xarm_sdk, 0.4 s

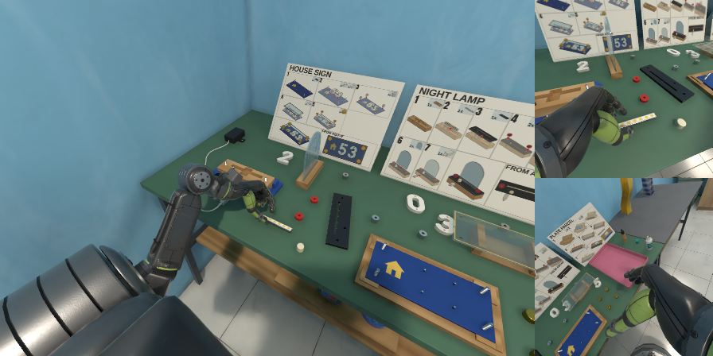R 322 -364 1107, 56 52 -65, 47 -84 -27, 96, tips 15 -12 123, 21 106 124, 4 106 125, -13 107 122, -28 104 102. L 409 312 811, 8 -57 -82, -99 -13 0, 13, tips 15 -27 124, 15 -66 125, 6 -44 74, -10 -40 66, -21 -39 60. Base. Head 39 41. Camera 85 52 1306, 59 47 -66, 63 -78 0
right.set_servo_cartesian([321.7, -363.8, 1106.8, -157.2, -45.1, 12.3])
right.set_gripper_position(850)
right.move_thumb(14.9, -12.0, 123.1)
right.move_index(21.1, 105.6, 124.2)
right.move_middle(3.9, 106.3, 125.3)
right.move_ring(-12.6, 106.7, 121.6)
right.move_little(-28.2, 104.4, 102.2)
left.set_servo_cartesian([408.7, 312.1, 811.1, -179.8, -35.1, -82.4])
left.set_gripper_position(112)
left.move_thumb(14.8, -27.2, 124.3)
left.move_index(14.9, -66.0, 125.1)
left.move_middle(6.3, -43.8, 74.0)
left.move_ring(-9.7, -40.5, 65.7)
left.move_little(-21.4, -39.2, 59.6)
base.move(0.0, 0.0, 0.0)
head.move(38.8, 41.3)

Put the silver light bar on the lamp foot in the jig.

right.set_servo_cartesian([321.7, -363.8, 1106.8, -157.2, -45.1, 12.4])
left.set_servo_cartesian([410.2, 299.9, 794.0, -179.7, -35.1, -82.4])
left.set_gripper_position(43)
left.move_thumb(14.8, -33.3, 124.3)
left.move_index(14.9, -62.0, 125.1)
left.move_middle(6.1, -43.7, 73.3)
left.move_ring(-9.7, -40.5, 65.8)
left.move_little(-21.2, -39.1, 59.0)
base.move(0.0, 0.2, 0.0)
